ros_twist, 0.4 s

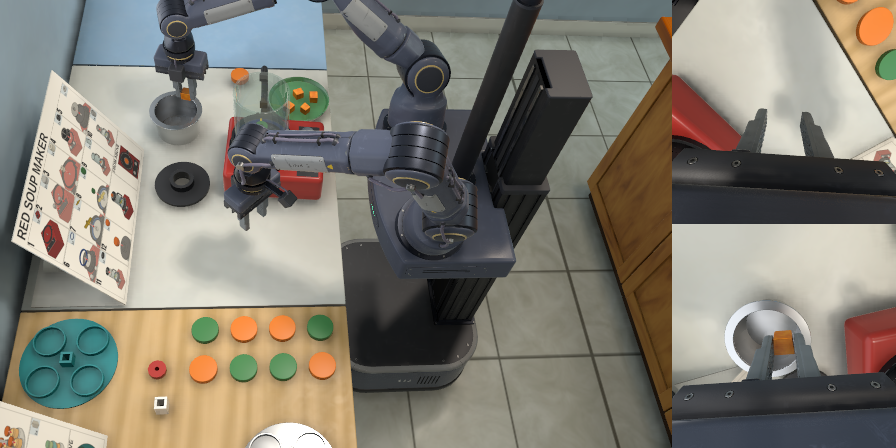R 622 -199 982, -1 0 -100, -97 23 1, 22. L 461 180 1013, 0 0 -100, 71 71 0, 38. Base. Camera 442 945 2168, -11 -54 -83, -99 6 9

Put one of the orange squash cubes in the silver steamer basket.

right_twist: {linear: {x: 0.057, y: 0.032, z: -0.036}, angular: {x: 0.00, y: 0.00, z: -0.10}}
right_gripper: {position: 0.000}
left_twist: {linear: {x: 0.000, y: 0.000, z: 0.000}, angular: {x: 0.00, y: 0.00, z: 0.00}}
left_gripper: {position: 0.038}
cmd_vel: {linear: {x: 0.000, y: 0.000}, angular: {z: 0.000}}
